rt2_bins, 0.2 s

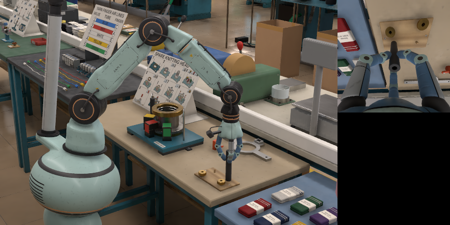R 339 -373 102, 0 0 -100, 61 79 0, 14, tips 0 -14 145, 14 8 146, -13 7 145. Base. Camera -891 -1615 937, 57 74 -35, 79 -61 0

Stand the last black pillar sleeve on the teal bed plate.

0 128 128 128 128 128 128 222 128 128 127 127 128 126 129 128 127 128 128 128
